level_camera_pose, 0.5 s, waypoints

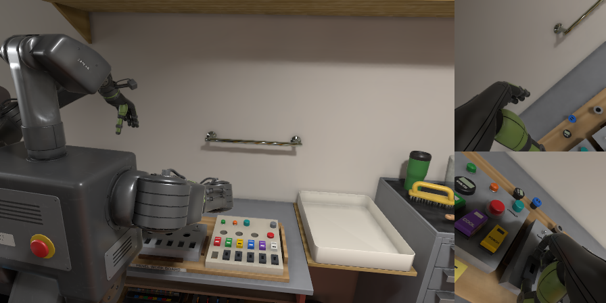R -306 625 856, 3 100 -1, 11 1 99, 23, tips 17 21 106, 17 73 107, 6 45 62, -10 43 56, -22 42 51. L -367 254 1027, 0 100 0, -22 0 -98, 96, tips 15 12 123, 21 -106 124, 4 -106 125, -13 -107 122, -28 -104 102. Base. Camera 681, 1 31 95, 100 -3 0
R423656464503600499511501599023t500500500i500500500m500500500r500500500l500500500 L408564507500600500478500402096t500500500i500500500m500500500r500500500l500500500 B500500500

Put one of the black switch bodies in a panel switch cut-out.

R424657464503600499511501599028t498497500i499504500r500500499
